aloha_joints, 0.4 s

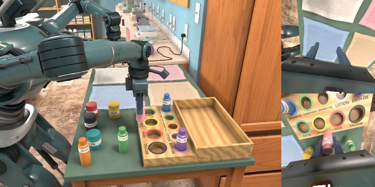R joints 114 38 -115 102 -72 78 58, 455 -164 116, -1 0 -100, -1 -100 0, 30. L joints 132 54 -125 121 -69 79 147, 379 229 154, 0 0 -100, 100 -1 0, 58. Torso joints 374. Base. Camera 396 -853 522, 8 89 -45, 99 -11 -2
[2.307, 0.935, -2.185, 2.106, -1.208, 1.374, 2.567, 0.53, 1.987, 0.659, -2.001, 1.780, -1.265, 1.354, 1.019, 0.28, 0.374, 0.000, 0.000, 0.000]

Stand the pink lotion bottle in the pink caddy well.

[2.307, 0.935, -2.185, 2.106, -1.207, 1.374, 2.567, 0.53, 1.908, 0.619, -1.987, 1.437, -1.263, 1.406, 0.739, 0.23, 0.374, 0.000, 0.000, 0.000]
